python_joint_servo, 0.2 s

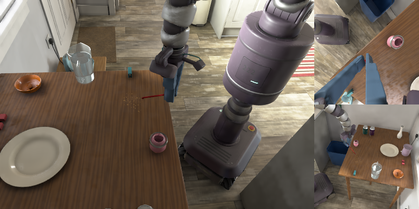R joints 8 14 15 22 -24 16 65, 533 -164 119, 4 8 -100, 98 21 6, 6. Torso joints 185. Camera 1015 120 702, -55 -38 -75, -63 78 6
arm.servo_j([0.137, 0.244, 0.266, 0.393, -0.414, 0.271, 1.140])
arm.gripper.move(0.006)
torso.move(0.185)

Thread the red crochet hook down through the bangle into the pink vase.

arm.servo_j([-0.009, 0.267, 0.366, 0.304, -0.313, 0.368, 1.008])
arm.gripper.move(0.000)
